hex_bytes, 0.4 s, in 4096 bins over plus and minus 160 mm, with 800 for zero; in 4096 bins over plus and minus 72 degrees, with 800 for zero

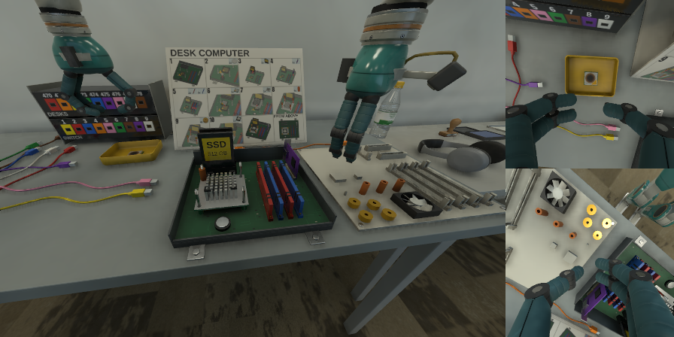R 167 131 267, 0 100 1, -68 1 -73, 16, tips 0 -17 145, 12 16 146, -12 16 147. L -337 109 409, -3 100 9, 98 1 20, 33, tips 0 26 130, 12 -24 131, -12 -25 131. Base. Head -8 33. Camera 235, 0 54 84, 100 0 0

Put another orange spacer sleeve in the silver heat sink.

9E767D9A07FE80977EDF2800800800800800800800800800800800800800800800BC6800800800800800800800800800800800800800800
